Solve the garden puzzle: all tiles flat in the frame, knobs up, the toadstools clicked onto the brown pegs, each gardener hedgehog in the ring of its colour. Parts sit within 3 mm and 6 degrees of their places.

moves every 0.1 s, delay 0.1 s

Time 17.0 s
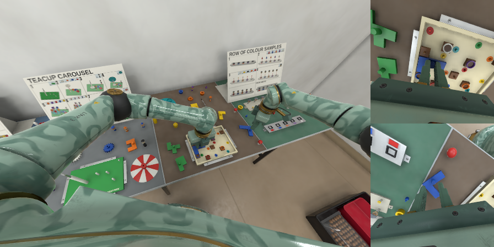C554 R589637344500600500449500414028e606557278 L517642319501600501594499535011e448566314

R500509498
R500518496499500499500
R500519496
R500513499500500500492
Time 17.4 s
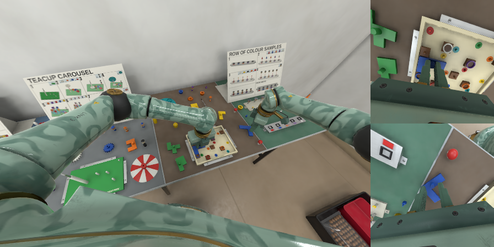C554 R589642343500600499450500414028e605559278 L517642319501600501594499535011e447566314

R500507500
R500502500
hold
R500500499500500500480 L500501500500500501510
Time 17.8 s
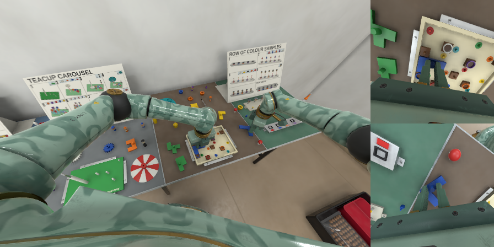C554 R589645343500600500450500414020e603561279 L517642319501600500594499535011e447566314

L500501500500500501507
R500499500
L500499499
R499497500 L499497499
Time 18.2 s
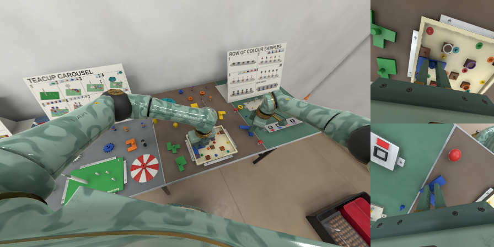C554 R589645343500600499449500414010e604561278 L517642319500600500594500535018e448566314

R499486499 L498486499
R497474497500502500500 L494475499499498500510
R487466490500511500500 L478472497500493500500
R474465481500520500500 L459476494500488500500
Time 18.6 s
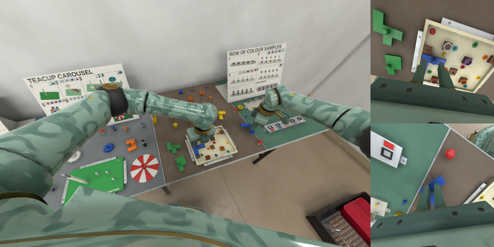C554 R586636341500600500443500418010e608555277 L513633318500600500592500539028e442561316

R460476472499527500500 L445486491500485501500
R451490466499532500500 L438495490499484501500
R448498463499533500500e500512497 L437499491499483501500
R447500463500533500500 L437500490500483501500
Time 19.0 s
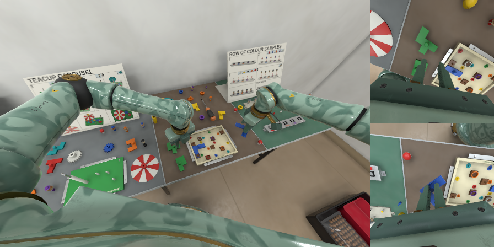C554 R570629330501600500416501445010e611553274 L491630315500600500582500557028e425556316

R447501463500533500500 L436500489500483501500
R449501465500532500500 L435500489499484500500
R455502469500528501500 L435500489499484500500
R463504475500523501500 L436500490500483501500
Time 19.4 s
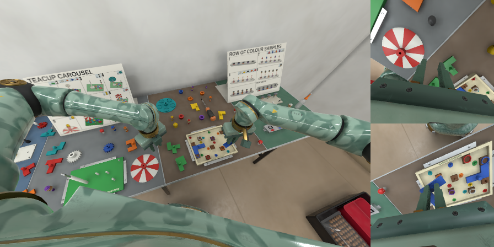C554 R548629315501600500400501490010e608560275 L464629311501600500566500576028e398553306

R475509482499515500500 L436500490500483501500
R486512490499507500500 L436500489499484501500
R494508495500503500500 L436500489499484501500
L436500489500483501500
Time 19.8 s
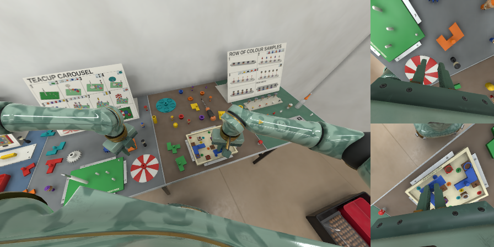C554 R538633308500600499400500510010e602567277 L433629306500600500542500591028e371547278

L437499490500483501500
L437499490500484501500
L437500490500484501500
L437500490500484500500e491487454
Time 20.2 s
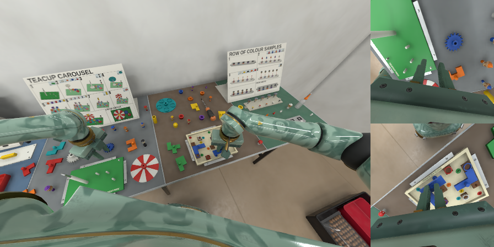C554 R538633308500600500401500510010e602567277 L408629303500600500521500598028e364542260

L438499490500484500500e495490457
L438499490500483500500e498493464
L438499489500483501500e500494471
L438499490500484501500e501495478
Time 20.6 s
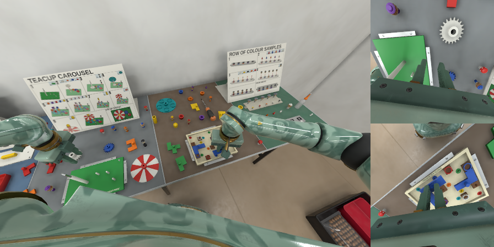C554 R538633308500600500400500510010e602567277 L377630298500600500493500600028e361537238

L438499490500484501500e501497485
L438499491500484501500e501498489
L437499491500484500500e500502497
L437499490500484500500e500503501
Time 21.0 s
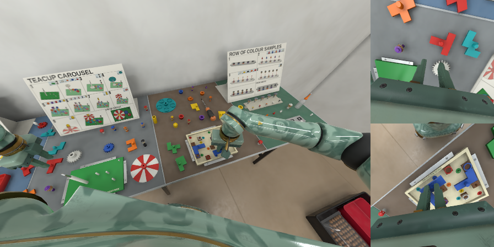C554 R538633308500600500400500510010e602567277 L349629294500600500469500595028e362536234

L440499490500484501500e499505508
L442500491500485501500e499507514
L450504493500487501500e499508520
L459508494500489501500e499509523
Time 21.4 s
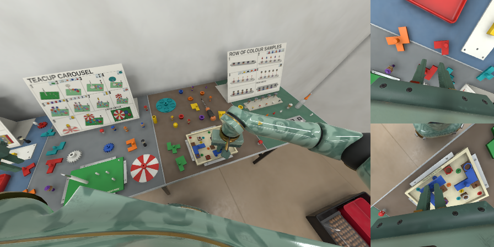C554 R538633308500600500400500510010e602567277 L327629291501600500450500587028e361538237

L475513497500493501500
L488515499500496501500
L496511500
hold
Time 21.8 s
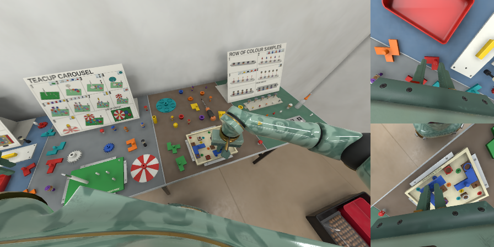C554 R538633308500600500400500510010e602567277 L317635289500600500442500581028e362542246

L500500500500500501500
hold
hold
hold
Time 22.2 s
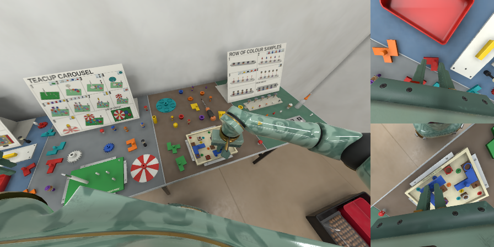C554 R538633308500600500400500510010e602567277 L317636289500600500442500581028e362542247

hold
hold
L501500500
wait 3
R499500499
R496500499
R495500499500501500500
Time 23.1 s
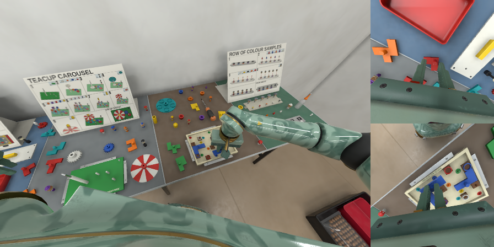C554 R538633308500600500401500510010e602567277 L317636290500600500442500581028e362542247

R495500499
R497502499
R499504499
R500505499
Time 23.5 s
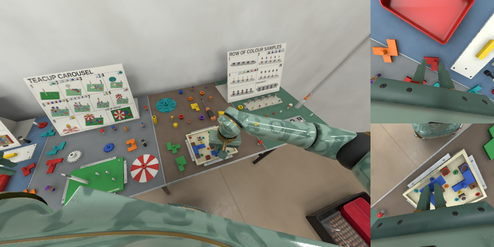C554 R536634308500600500401501511010e601568278 L317636290500600500442500581028e362542247

R500505499
R500505500
R500505500
R500505500
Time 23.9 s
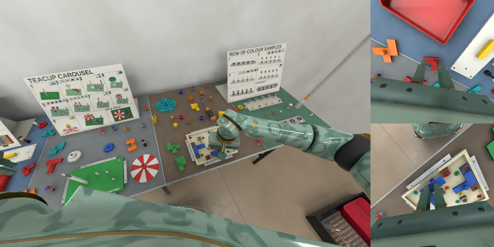C554 R536636308500600500401500511010e600569277 L317636290500600500442500581028e362542247

R500505500
R500506500
R501506500
R501505500
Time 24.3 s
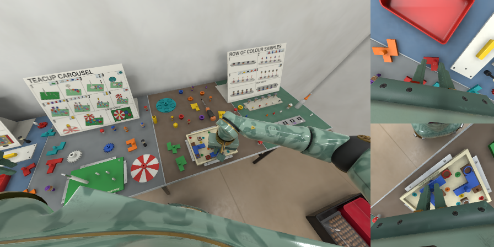C554 R536639308500600499401501511010e600570277 L317636290500600500442500581028e362542247

R500505500
R500505499
R500505499
R500505500
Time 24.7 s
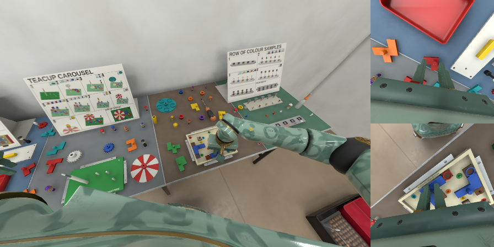C554 R536642308500600500401501511010e600572276 L317636290500600500442500581028e362542247

R500505500
R500504500
hold
hold
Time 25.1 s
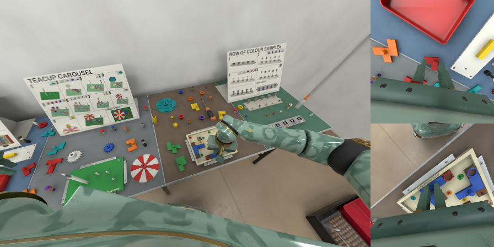C553 R536643308500600500401500511010e599573276 L317636290500600500442500581028e362542247

hold
L500509506
L500518511
L500518511
L499513505500500500492
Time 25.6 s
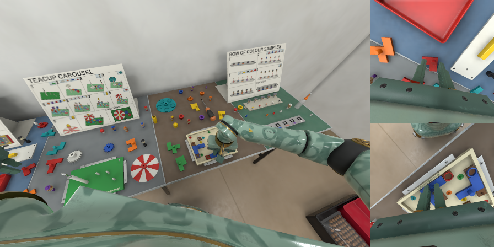C553 R536643308500600500401500511010e599573276 L317640292500600500442500581028e362543254

L499507500
L500503500
hold
R500502499500500500510 L500500500500500500480
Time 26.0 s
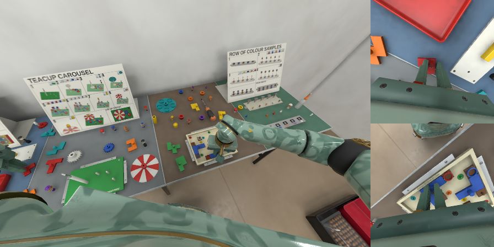C553 R536643308500600500401500511010e599573276 L317644293500600500441500581020e364545259

R500502499500500500507
R500501500
hold
R500497499 L501497499
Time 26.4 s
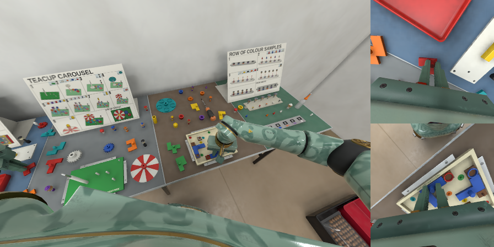C554 R536644308500600500401500511017e599573276 L317644293500600500441500581011e364545260

R501486498500498500500 L501487499e495493485
R502474494500494500511e503492502 L504476499e495487477
R508472480500479500500e517481498 L515467501500501500500e494482467
R514478465500464500500 L528464506500503500500
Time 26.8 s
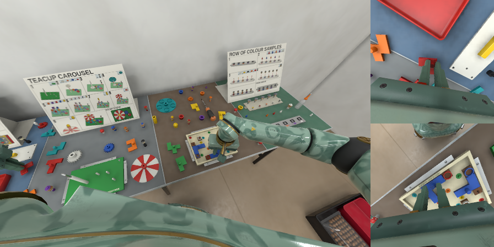C554 R536638307500600500400500507028e601571276 L318639293500600500441500581011e363542254

R518487456500456500500 L544474510500504500500
R519495452499455500500 L556489512500504499500
R518499454498458500500 L561498513500505499500
R516499459499462500500 L563500513500505499500
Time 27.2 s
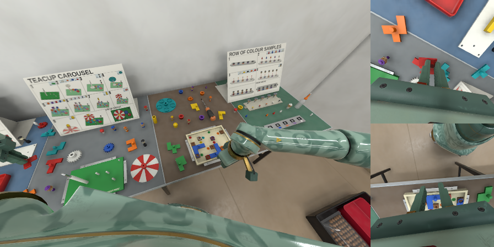C553 R543631290500600501414500449028e612561271 L335628297499600500446499584011e361534241

R512499467499470500500 L563501513499504499500e500500502
R509499476499479499500 L563501513499504499500e500503508
R505500487499489499500 L562501513500505499500e500505513
L562501513500505499500e500507517
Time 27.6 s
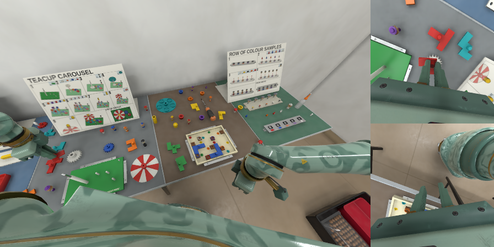C553 R549631275500600501446501416028e618557266 L362627303499600500452499588011e361533242

L562500514500505499500e501509523
R500500500500500500500 L561500513500505499500
L562500513500505500500
L561500513500504500500
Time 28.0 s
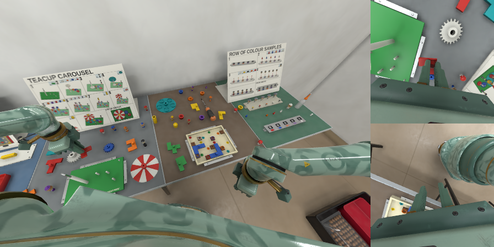C553 R549631274500600500448500414028e618556266 L389628308500600500459500591011e362537251

L561501513500504500500
L561500513500505499500
L561500513500505499500
L561500513500505500500e526517549
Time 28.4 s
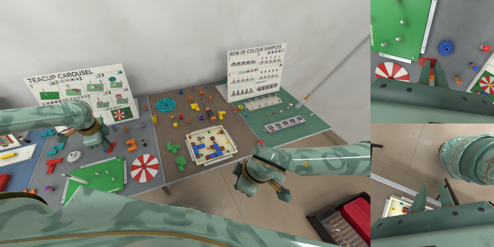C554 R549631274500600500448500414028e618556266 L416628314500600500465500594011e367545269

L562500513500505500500
L561499513500504500500
L561500513501504499500
L561500513501505499500
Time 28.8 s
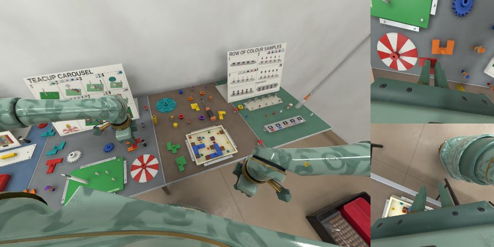C554 R549631274500600500448500414028e618556266 L446628320499600499472500596011e385554295

L561499513500505500500
L561499513500504500500
L561500513501504499500
L560500513501505499500
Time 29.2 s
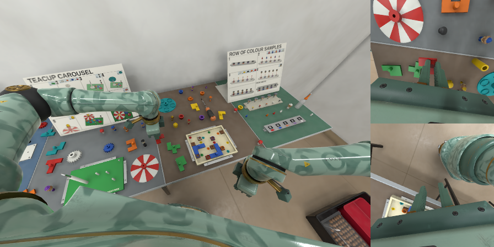C554 R549631274500600500448500414028e618556266 L470628325499600499478501598011e402558307

L559500513501505499500
L558501512501504499500
L549506510501504499500
L537512508501503499500
